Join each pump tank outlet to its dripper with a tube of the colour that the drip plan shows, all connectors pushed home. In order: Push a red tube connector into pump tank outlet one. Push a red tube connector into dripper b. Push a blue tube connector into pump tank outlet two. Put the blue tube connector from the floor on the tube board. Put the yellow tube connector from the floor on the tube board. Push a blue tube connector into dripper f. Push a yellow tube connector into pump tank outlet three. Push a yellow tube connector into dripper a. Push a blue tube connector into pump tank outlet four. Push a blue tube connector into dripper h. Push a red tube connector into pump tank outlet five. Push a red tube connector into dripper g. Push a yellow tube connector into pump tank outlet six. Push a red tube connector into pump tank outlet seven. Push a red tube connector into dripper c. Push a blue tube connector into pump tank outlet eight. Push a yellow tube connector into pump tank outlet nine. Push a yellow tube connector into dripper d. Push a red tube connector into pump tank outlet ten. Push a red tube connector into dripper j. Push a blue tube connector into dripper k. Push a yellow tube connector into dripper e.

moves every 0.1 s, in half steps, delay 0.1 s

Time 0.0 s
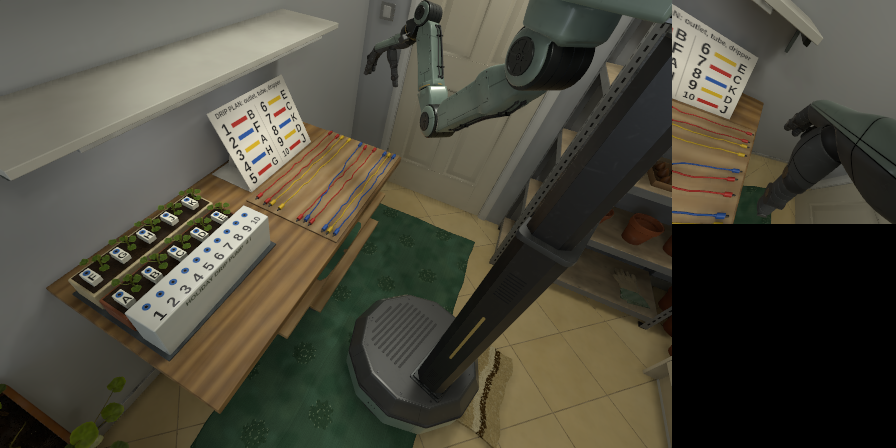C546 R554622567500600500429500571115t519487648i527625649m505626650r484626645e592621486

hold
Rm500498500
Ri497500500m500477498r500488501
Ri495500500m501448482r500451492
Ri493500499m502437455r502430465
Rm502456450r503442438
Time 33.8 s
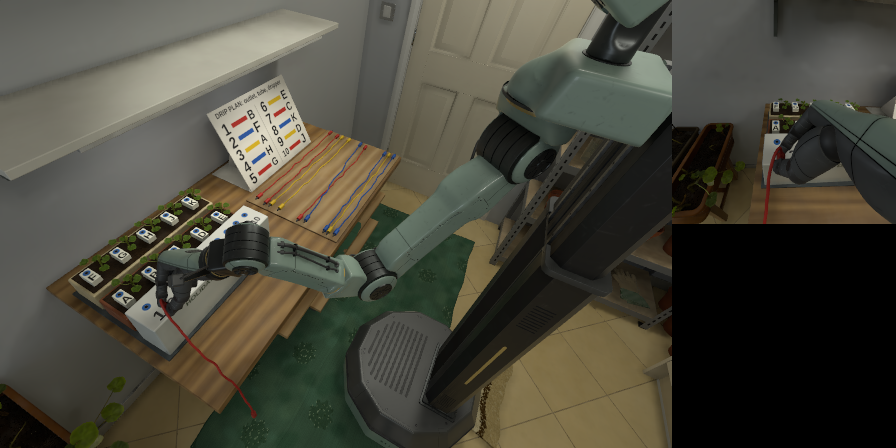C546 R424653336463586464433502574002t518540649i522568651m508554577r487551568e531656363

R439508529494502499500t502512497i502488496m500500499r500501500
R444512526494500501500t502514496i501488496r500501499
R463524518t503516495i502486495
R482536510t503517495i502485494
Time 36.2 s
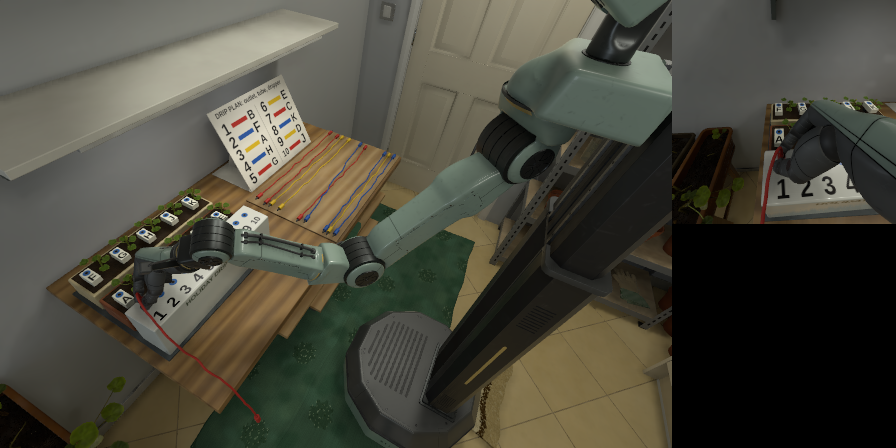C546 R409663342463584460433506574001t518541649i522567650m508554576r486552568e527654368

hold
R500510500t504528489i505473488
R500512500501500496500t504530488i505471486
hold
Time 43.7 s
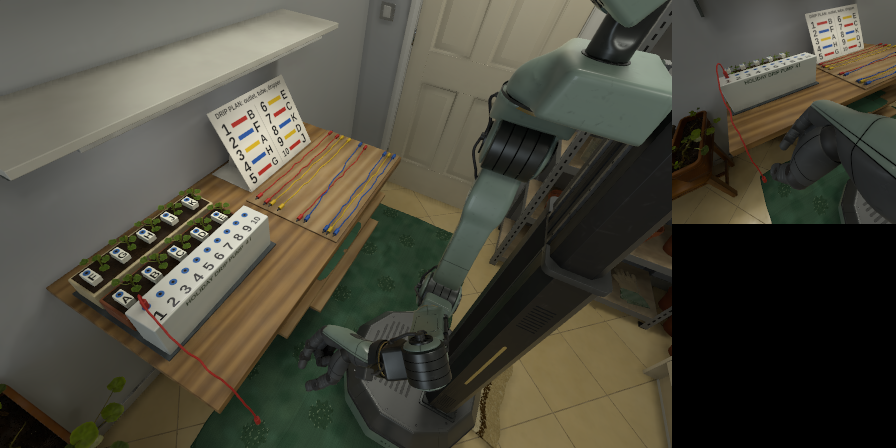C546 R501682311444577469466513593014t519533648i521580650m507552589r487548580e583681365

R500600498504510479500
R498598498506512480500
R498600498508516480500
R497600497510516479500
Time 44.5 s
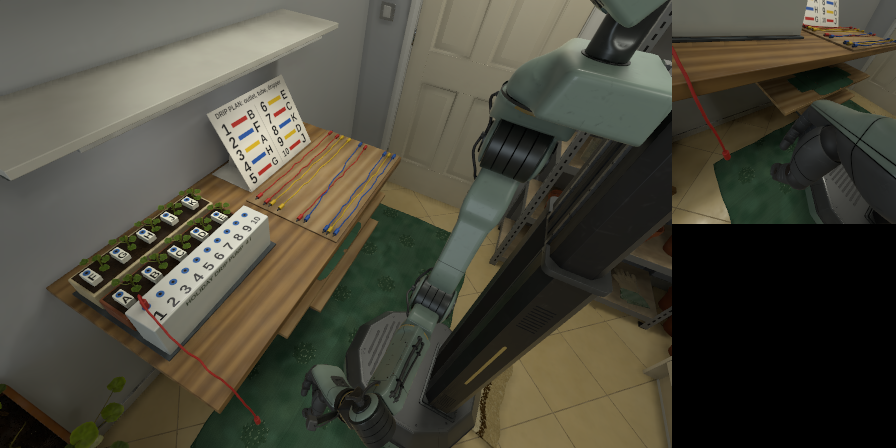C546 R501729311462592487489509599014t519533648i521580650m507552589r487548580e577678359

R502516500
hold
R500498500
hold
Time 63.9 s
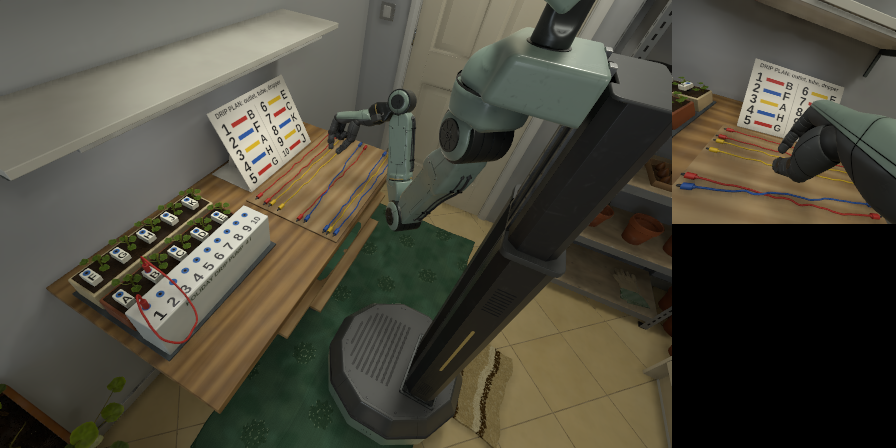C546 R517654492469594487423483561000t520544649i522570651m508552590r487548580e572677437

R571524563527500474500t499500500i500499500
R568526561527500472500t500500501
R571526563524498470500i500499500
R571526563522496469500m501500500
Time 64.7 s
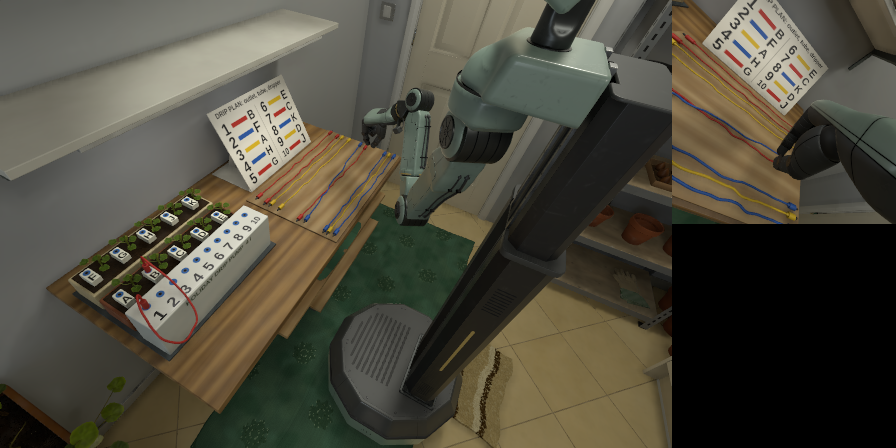C546 R552666522504597524416491553000t520545649i522567650m508552590r487548580e579677438

R575532562535498480500
R573532562535498482500
R573532562533498483500
R572532560533500483500
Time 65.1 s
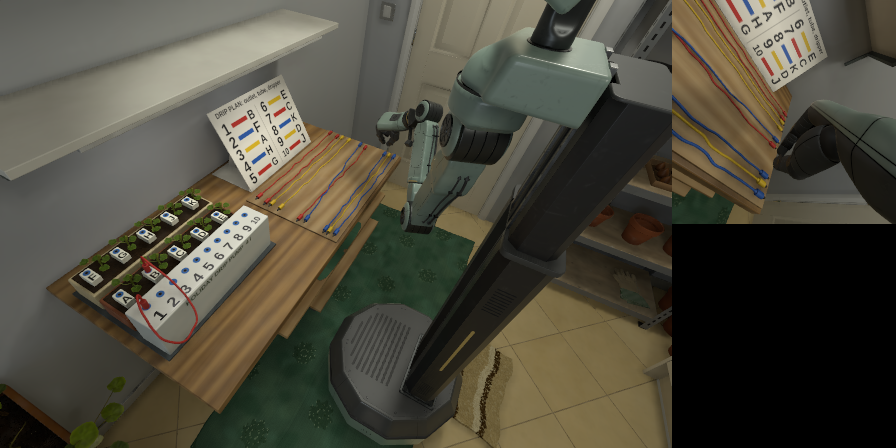C546 R569673537516587547413489549000t520545649i522567650m508552590r487548580e582679432

R550522541522500487500
R517508515509500494500
hold
hold
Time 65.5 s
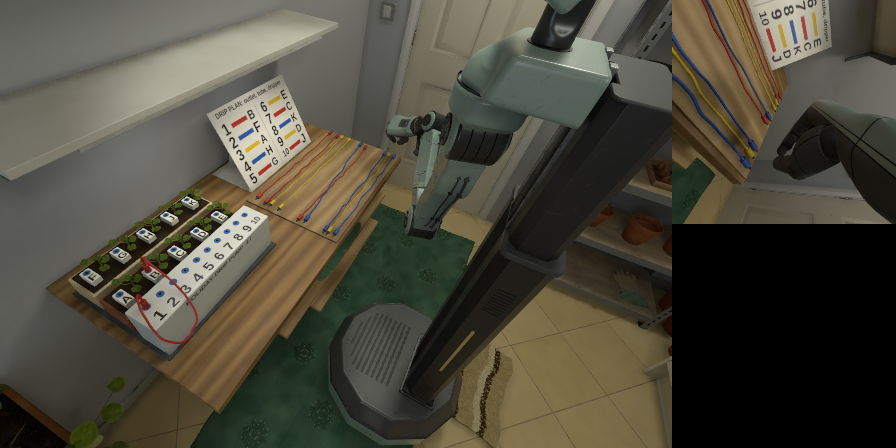C546 R578676544521579558412489547000t520545649i522567650m508552590r487548580e584680430

hold
hold
R498534500
R498568498500502500500
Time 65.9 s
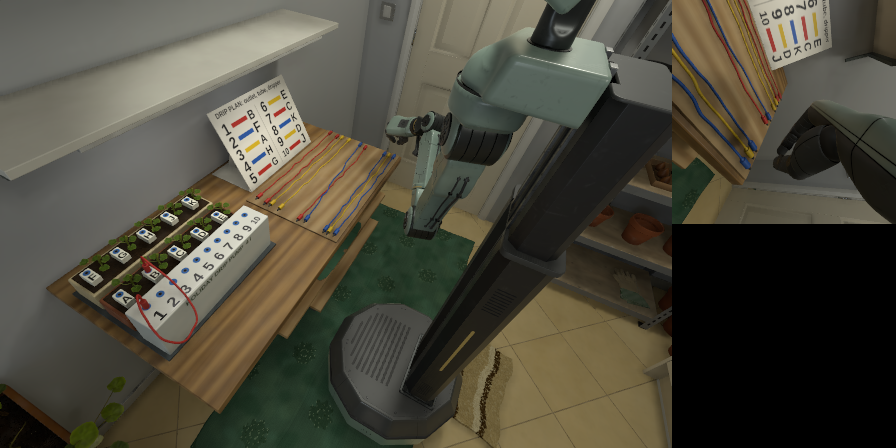C546 R578677544522578558413489547000t520545649i522567650m508552590r487548580e583680428

R497578497
R498572498502502500500
R498556498
R500540502
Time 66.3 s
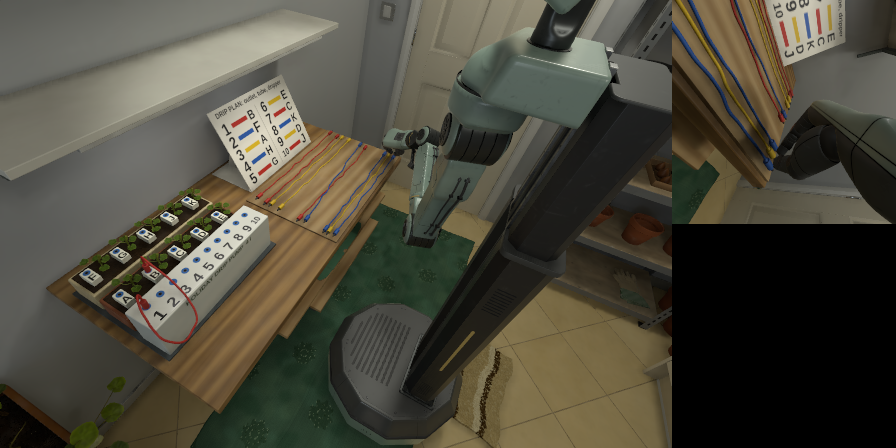C546 R577693544523578558413489549000t520545649i522567650m508552590r487548580e582682421

R513520512498500500500
R525504521497498503500
R529498533495496503500t500499500
R529498539495498503500
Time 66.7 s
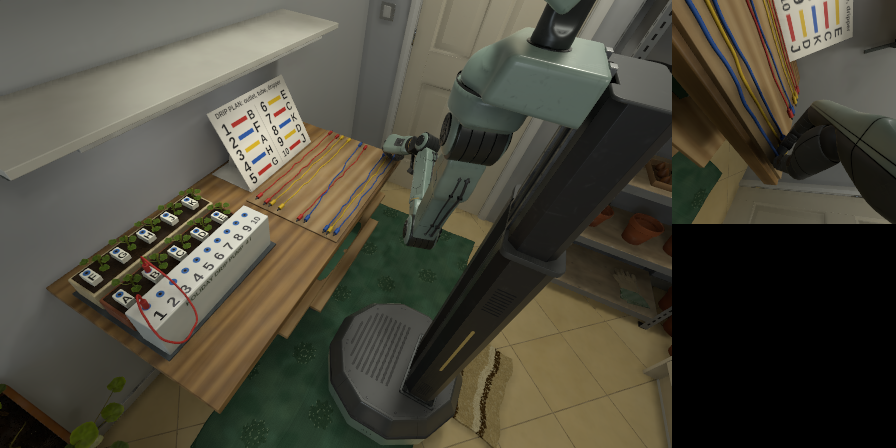C546 R581697547521580557413489548000t520545649i522567650m508552590r487548580e584681426

R525500540495498503500
R522500538494498501500
R520500539
R518502535t500499500i500501500
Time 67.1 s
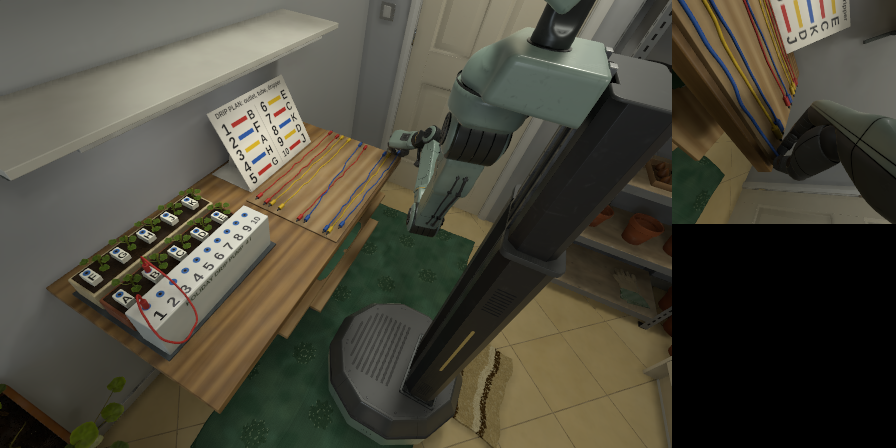C546 R586697556519582554412490547000t519545649i522567650m508552590r487548580e587677436

R510502520500500500500t500496500i499505500
Rt500492500i499508500
Rt500490500i499510500
Rt500492500i499508500
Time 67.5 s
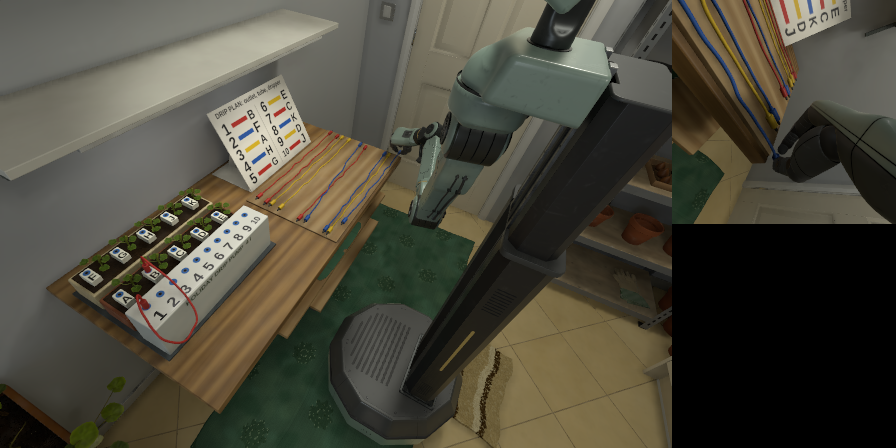C546 R588698560519582553412490547005t519539649i521573650m508552590r487548580e588676438

hold
hold
hold
hold
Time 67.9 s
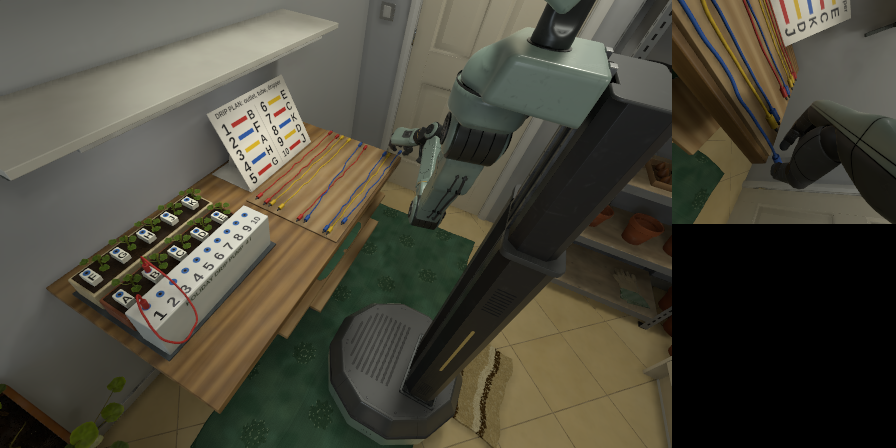C546 R588698560519582553412490547014t519533649i520579650m508552590r487548580e588676438

hold
R502498500
R503494503
R503490505
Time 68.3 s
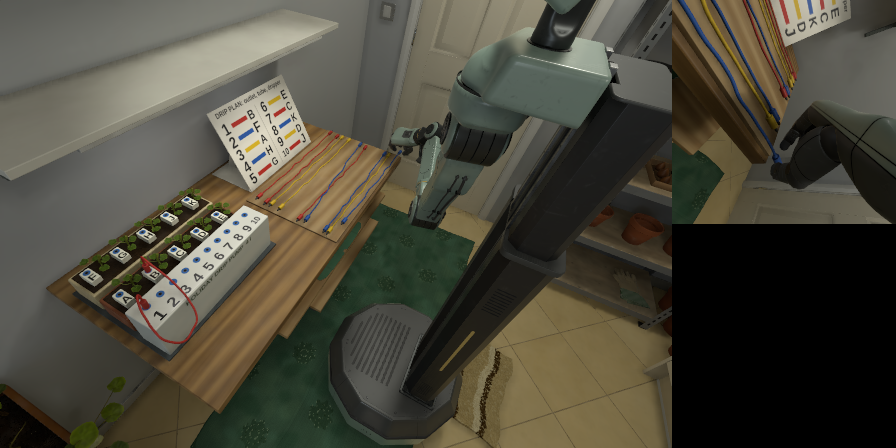C546 R588697559519582553412490547014t519533649i520579650m508552590r487548580e588676439

R503492503
R500496502
hold
hold
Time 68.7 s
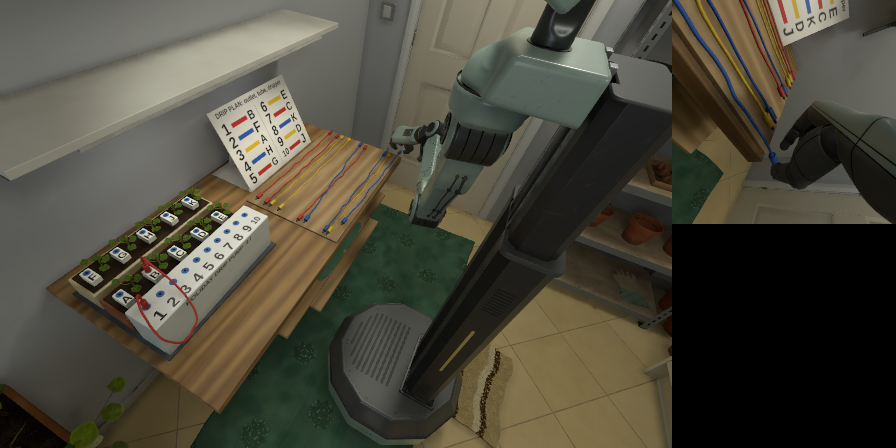C546 R589696560519582553412490547014t519533649i520579650m508552590r487548580e588676439

R498506500510502492500
R498512500519502482500
R497514497522502477500
R496512499522504479500
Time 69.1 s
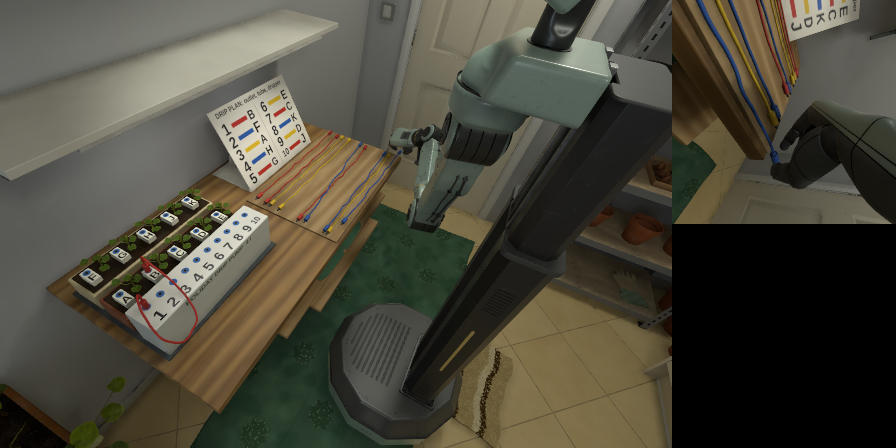C546 R589698561528573562412494547014t519533649i520579650m508552590r487548580e585678433

R496514501522504479500
R496514501520504479500
R498508498514502487500
R500502498
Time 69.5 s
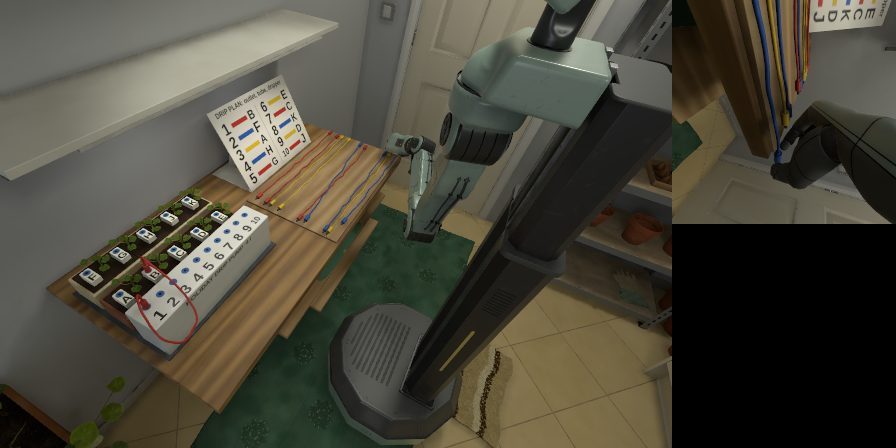C546 R588700561539560570413500549014t519533649i520579650m508552590r487548580e582681426

hold
hold
R500506500t500502500i500498500
R500508500t500503500i500497500
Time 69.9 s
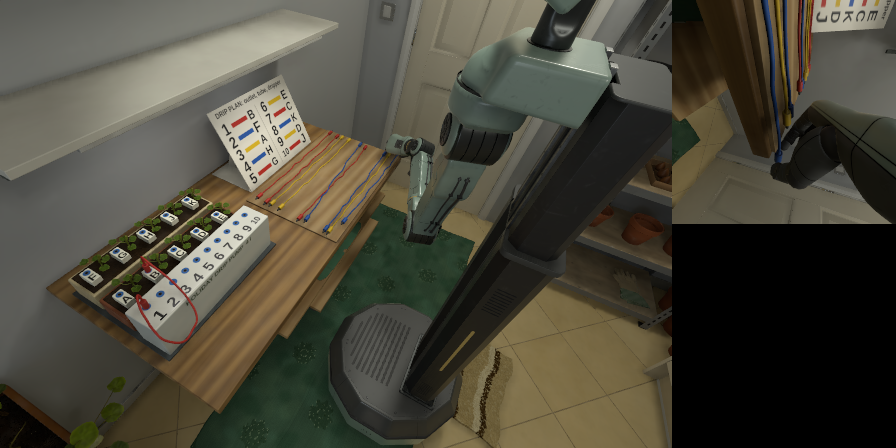C546 R589700561539559570413500549013t519533649i520579650m508552590r487548580e582681426

R500506500t500506500i501494500
Rt500506500i501494500
Rt500505500i501494500
Rt500505500i500494500
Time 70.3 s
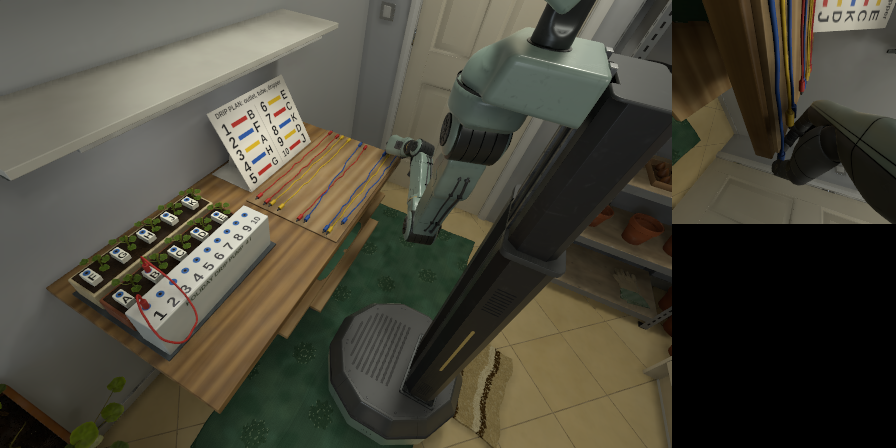C546 R589701561539559570413500549003t519540649i521572651m508552590r487548580e582681425

Rt500505500i500494500
Rt500502499i500497499
Rt501506498i501493497m500500498r500500498
Rt501508497i502492497m500499496r500500496
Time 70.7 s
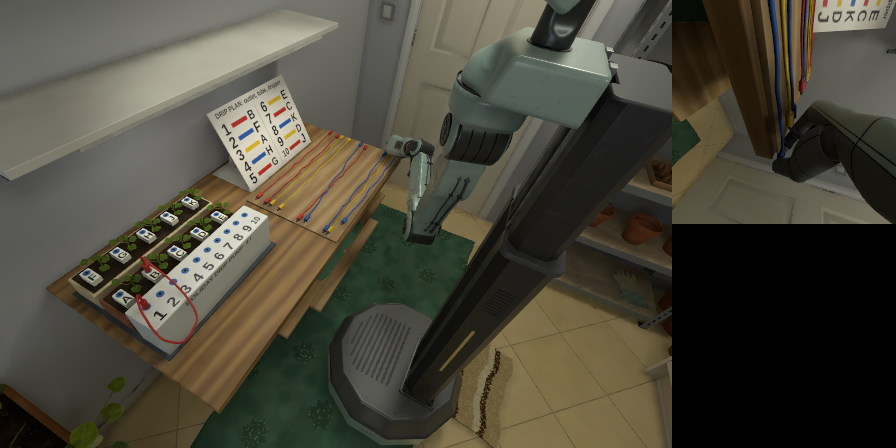C546 R589701561539559570413500549001t519541649i521570651m508552589r487548579e582681425

hold
Rt501509498i501492498m500500496r500500496
Rt501508498m500500496r500500497
Rm500500496r500500497
